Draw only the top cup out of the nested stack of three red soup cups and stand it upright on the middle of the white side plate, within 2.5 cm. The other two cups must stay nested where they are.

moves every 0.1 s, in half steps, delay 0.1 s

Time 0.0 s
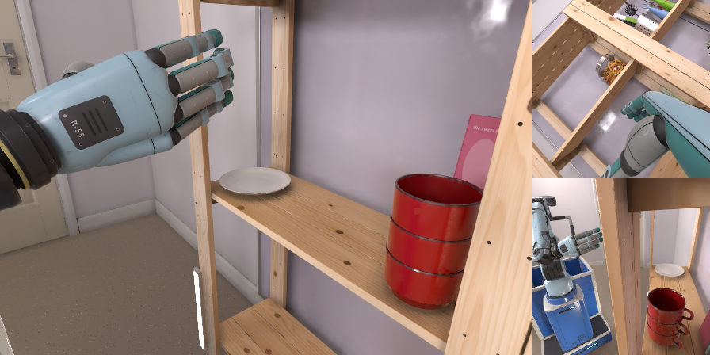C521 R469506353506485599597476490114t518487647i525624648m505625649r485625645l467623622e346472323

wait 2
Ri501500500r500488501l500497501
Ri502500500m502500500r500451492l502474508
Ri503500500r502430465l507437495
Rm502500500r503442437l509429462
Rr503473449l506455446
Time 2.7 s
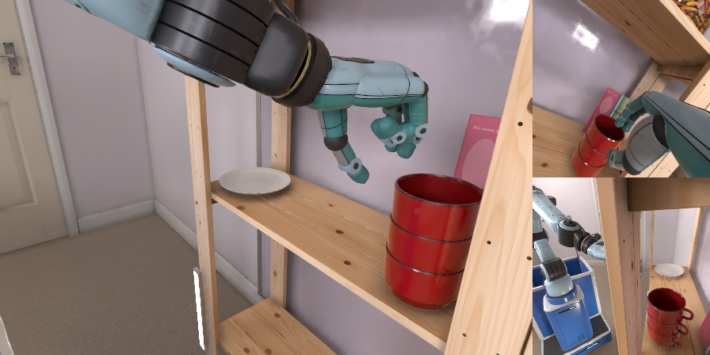C521 R537535353540589524581454537041t518525648i528584649m507585649r488548579l474546571e390461310

R525512508t500499501i500502501r500500501
Rl500500501
Ri500502500m500501500
hold
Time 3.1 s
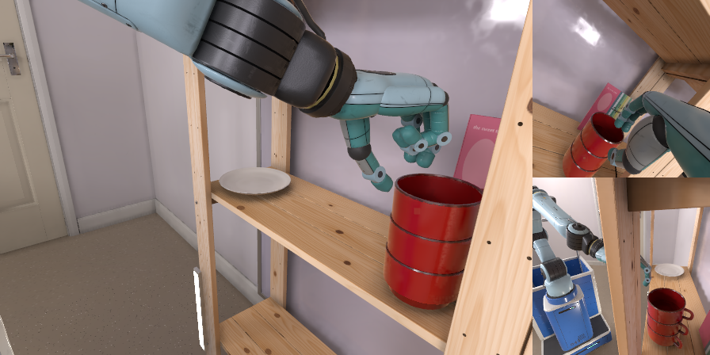C521 R543538355541589520580454538039t518527648i528584650m508584649r488548579l475546571e396463310

hold
R501502502t500502500i500499500
R508512508t500505500i500496500m500496500
R518526514499500498500t500506500i500495500m500495500
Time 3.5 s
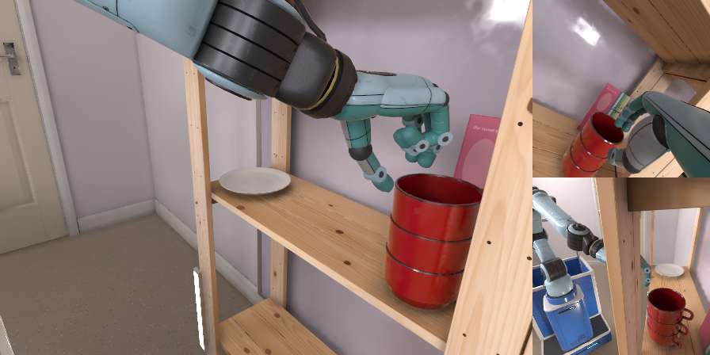C521 R543538355542589520580454538039t518528648i528584649m508585649r488548579l475547571e396463310

R528546519t500506500i500495500m500495500e529548506
R531562522t500505500i500495500m500495500
R529570521t500505500i500495500m500495500
R521568515t500505500i500495500m500495500
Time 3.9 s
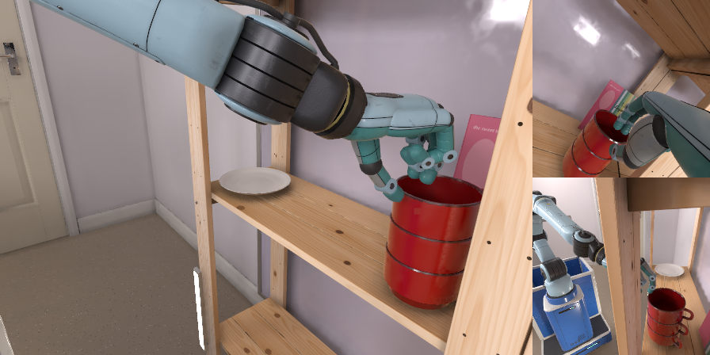C521 R547545358542589520580454538025t518535648i528577649m508578649r488548579l475547571e400469311

R515556508t500505500i500495500m500495500
R507544504t500505500i500495500m500495500
R505526503t500505500i500495500m500495500
Rt500505500i500494500m500495500
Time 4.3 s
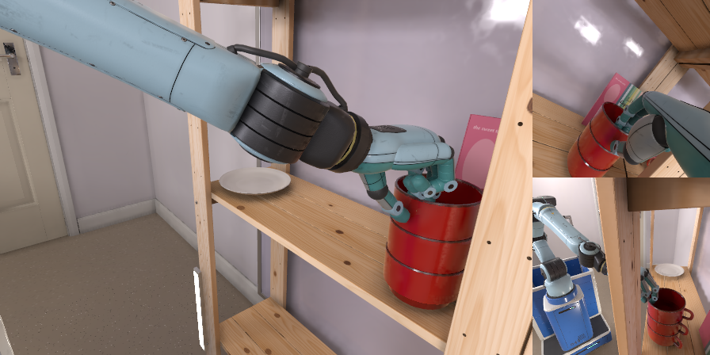C521 R550554359542588520580453538012t518541648i528571649m508571649r488548579l475547571e404477312

Rt500505500i500494500m500495500
R500502500t499500500i500494500m500495500
Ri500494500m500499500
Rt501510497i499496498m499496498r500500499l500500499
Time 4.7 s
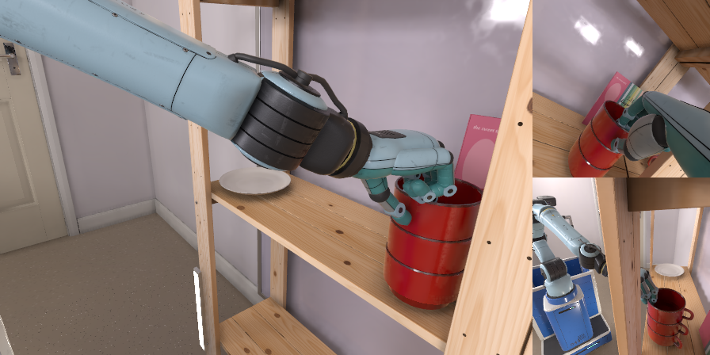C521 R550555359543588520580453538005t518543649i529566650m508567650r488548579l475547571e404478312

Rt502519493i498493496m499493496r500500496l501500497
Rt503525491i497490495m499491495
Rm499490495r500500496l501501497
R500498500t502521492r500500497l501501497
